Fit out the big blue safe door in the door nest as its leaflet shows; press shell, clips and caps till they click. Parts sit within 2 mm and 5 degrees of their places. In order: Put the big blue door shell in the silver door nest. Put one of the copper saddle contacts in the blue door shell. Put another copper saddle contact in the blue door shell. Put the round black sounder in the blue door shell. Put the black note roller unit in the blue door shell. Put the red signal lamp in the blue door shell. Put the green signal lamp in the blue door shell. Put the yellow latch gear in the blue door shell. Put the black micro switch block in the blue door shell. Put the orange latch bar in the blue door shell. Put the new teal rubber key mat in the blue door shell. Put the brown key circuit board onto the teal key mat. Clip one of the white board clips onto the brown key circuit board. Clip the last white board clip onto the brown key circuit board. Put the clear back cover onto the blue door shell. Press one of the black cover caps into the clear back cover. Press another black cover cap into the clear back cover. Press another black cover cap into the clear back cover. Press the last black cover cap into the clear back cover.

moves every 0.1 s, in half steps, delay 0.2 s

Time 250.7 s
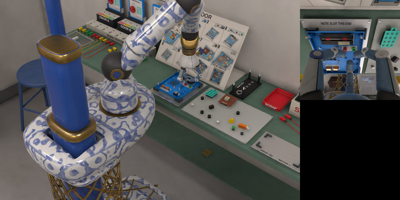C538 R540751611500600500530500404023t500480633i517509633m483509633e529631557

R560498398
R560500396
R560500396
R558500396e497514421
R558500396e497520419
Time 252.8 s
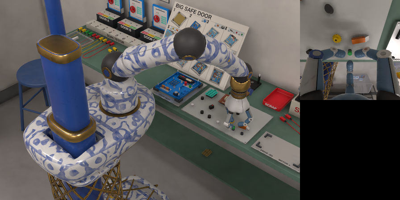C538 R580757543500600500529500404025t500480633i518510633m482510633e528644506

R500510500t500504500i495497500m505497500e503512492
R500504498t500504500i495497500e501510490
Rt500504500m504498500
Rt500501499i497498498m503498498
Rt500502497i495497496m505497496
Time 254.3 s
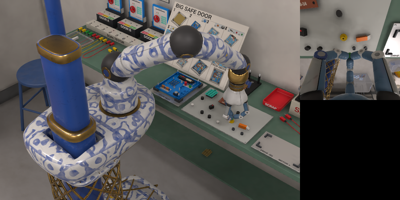C538 R577749548500600500529500404006t500488632i509505632m491505632e525641505

R444498602
R444500604m507496495
R444500604i494497496
R444500600
R444500600i493496495
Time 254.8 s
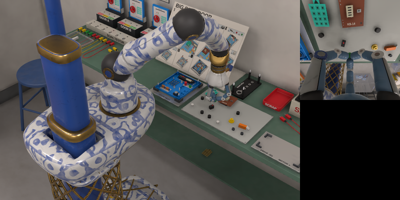C538 R561748577500600499529499404006t500488632i509505632m490505632e529634523

R444500602502500500500i494496496
R446500602e509496580
R446502598
R454514583
R465526562
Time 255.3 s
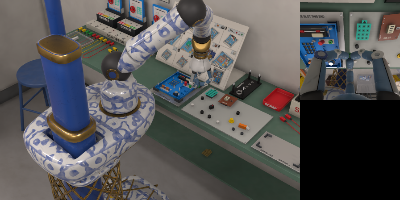C538 R548748600500600499529499404006t500488632i509505632m491505632e531633539

R482528534i493496495
R492526513t500506496i492495494m508495494
R498514502m509494493
hold
R500500498
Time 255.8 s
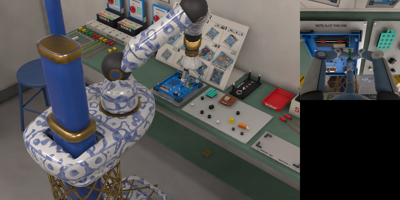C538 R542754612500600499529499404006t500488632i509505632m491505632e535637552

Ri493496495m507495495
Rt500505497i494496495
R500502498
R500506498
R500508498
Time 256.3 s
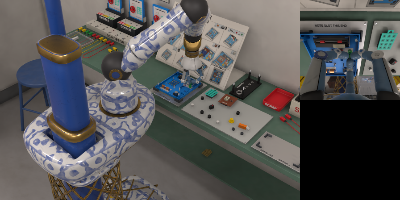C538 R542754612500600500529500404006t500488632i509505632m491505632e535637552

R500510500
R500510500
R502512500
hold
Rt500506496i493496495
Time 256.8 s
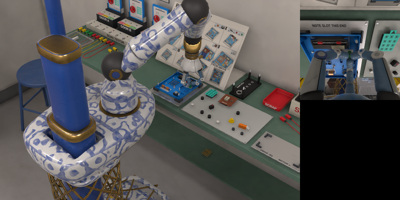C538 R542756611500600500529500404006t500488632i509505632m491505632e536638553

R500500500m508495494
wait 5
R500498500t500503498i496498497m504497497
Rt500500499i499500500m501500500
Rt500499500i501501500m499501500
R500498500t500498500i502501500m498501500
R500492500t500497500i503501500m497502500
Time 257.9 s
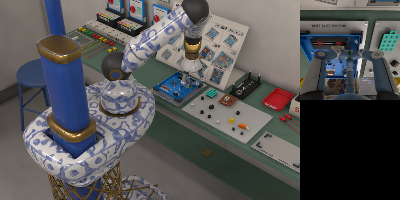C538 R542756611500600500529500404006t500488632i509505632m491505632e536638553

R502486496t500493500i507504500m493504500
R510478483i507504500m493504500
R522470466i505504500
R539476442
R553486422
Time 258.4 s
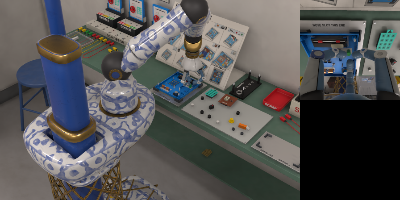C538 R543754610500600500529500404019t500481632i515508632m485508632e535637551

R560496412
R561498410
R561500410
R561500408
R559500408
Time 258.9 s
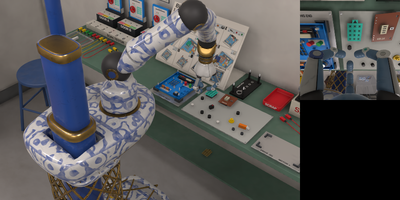C538 R556750591500600500529500404024t500480632i517510632m482510632e532635534

R561500408
R561502410
R558506414
R549518427
R536530446
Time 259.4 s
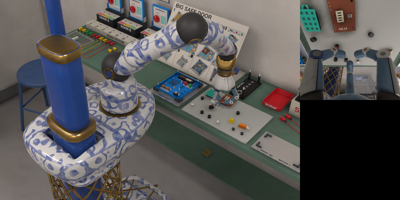C538 R572750567500600501529501404024t500480632i517510632m482510632e530638518

R520534470
R507528491
R500514500
R500504500
hold
